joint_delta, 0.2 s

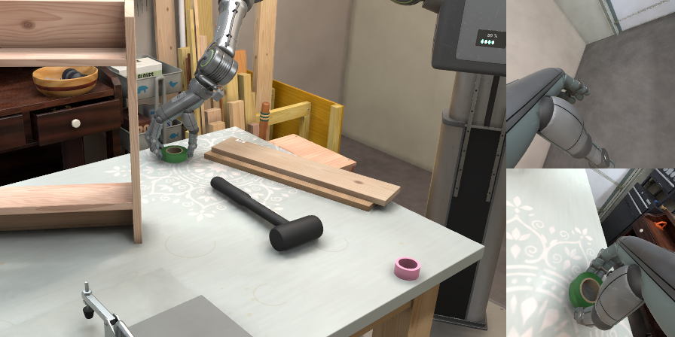R joints -35 82 105 32 -55 96, 322 -781 24, 0 0 -100, 42 -91 0, 58, tips 18 16 148, 25 92 149, 5 92 149, -15 86 145, -33 88 130. L joints 33 51 98 47 -90 15, 688 494 223, 0 0 -100, -100 0 0, 114, tips 18 13 147, 25 -124 148, 5 -124 149, -15 -125 145, -33 -123 122. Torso joints 811. Camera 1721 -225 675, -88 -22 -42, -26 97 4

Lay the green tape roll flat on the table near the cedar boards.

R510481494492493485485t501515498i500491499m500495499l500500500 L500500500499500500500
